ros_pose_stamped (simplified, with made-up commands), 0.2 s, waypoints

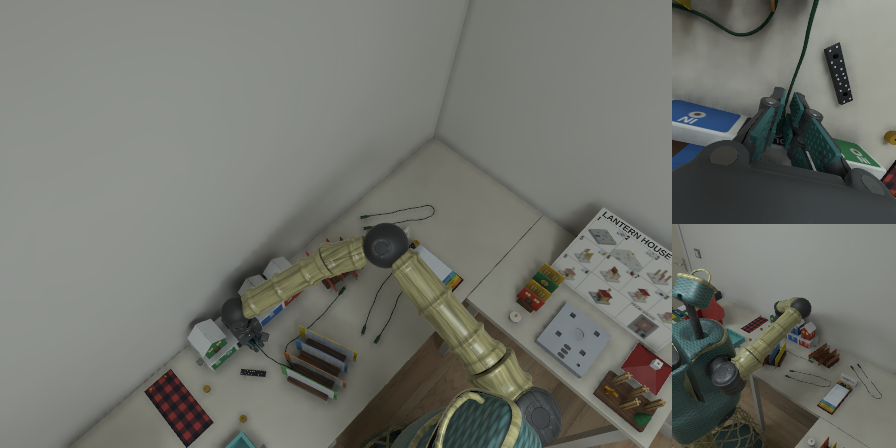R 676 246 46, -13 -3 -99, -22 98 0, 10. Camera 165 253 1568, 42 -27 -87, -53 -85 0
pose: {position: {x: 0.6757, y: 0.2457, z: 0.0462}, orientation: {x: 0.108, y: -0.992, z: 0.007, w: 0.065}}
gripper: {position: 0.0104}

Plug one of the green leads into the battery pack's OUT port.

pose: {position: {x: 0.6758, y: 0.2457, z: 0.0470}, orientation: {x: 0.108, y: -0.992, z: 0.009, w: 0.061}}
gripper: {position: 0.0256}
